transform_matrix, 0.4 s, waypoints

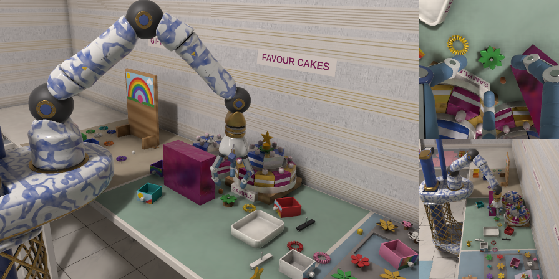R 445 -317 873, 0 3 -100, -13 99 3, 66, tips 0 -41 147, 36 21 147, -35 20 147. Base. Camera -321 -969 1391, 67 65 -36, 70 -71 2
matrix: -0.991 -0.131 -0.002 0.445 -0.131 0.991 0.035 -0.317 -0.003 0.034 -0.999 0.873; gripper: 0.066; thumb: 0.000 -0.041 0.147; index: 0.036 0.021 0.147; middle: -0.035 0.020 0.147
base: 0.000 0.000 0.000

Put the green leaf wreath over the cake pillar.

matrix: -0.991 -0.135 0.000 0.448 -0.135 0.990 0.031 -0.314 -0.004 0.030 -1.000 0.849; middle: -0.036 0.020 0.147
